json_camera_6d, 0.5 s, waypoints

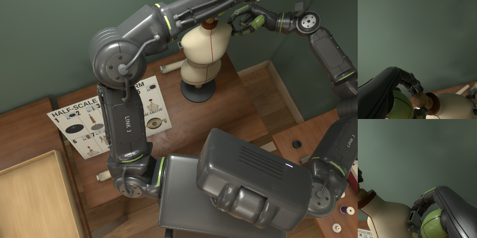R 178 -299 799, -86 43 26, -38 -90 24, 19, tips 16 28 124, 24 63 125, 6 62 125, -10 43 56, -22 42 51. L 87 -298 664, 1 25 97, 65 74 -19, 27, tips 14 -24 125, 24 -67 125, 6 -66 126, -10 -40 66, -22 -39 60. Base. Camera 1109, -1 -26 -97
{"right": {"position": [0.178, -0.299, 0.799], "rotation": [-0.332, -0.106, -0.937, -0.379, -0.895, 0.235], "gripper": 0.019, "thumb": [0.016, 0.028, 0.124], "index": [0.024, 0.063, 0.125], "middle": [0.006, 0.062, 0.125], "ring": [-0.010, 0.043, 0.056], "little": [-0.022, 0.042, 0.051]}, "left": {"position": [0.087, -0.298, 0.664], "rotation": [0.762, -0.630, 0.153, 0.648, 0.737, -0.193], "gripper": 0.027, "thumb": [0.014, -0.024, 0.125], "index": [0.024, -0.067, 0.125], "middle": [0.006, -0.066, 0.126], "ring": [-0.010, -0.040, 0.066], "little": [-0.022, -0.039, 0.060]}, "base": [0.000, 0.000, 0.000]}

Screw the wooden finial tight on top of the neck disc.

{"right": {"position": [0.177, -0.299, 0.799], "rotation": [-0.332, -0.106, -0.937, -0.380, -0.895, 0.236], "gripper": 0.005, "thumb": [0.017, 0.042, 0.120], "index": [0.023, 0.058, 0.124], "middle": [0.006, 0.055, 0.122], "ring": [-0.010, 0.043, 0.056], "little": [-0.021, 0.041, 0.052]}, "left": {"position": [0.086, -0.297, 0.664], "rotation": [0.993, -0.117, 0.024, 0.119, 0.960, -0.255], "gripper": 0.010, "thumb": [0.016, -0.035, 0.122], "index": [0.023, -0.064, 0.124], "middle": [0.006, -0.063, 0.124], "ring": [-0.010, -0.040, 0.061], "little": [-0.020, -0.039, 0.055]}, "base": [0.000, 0.000, 0.000]}
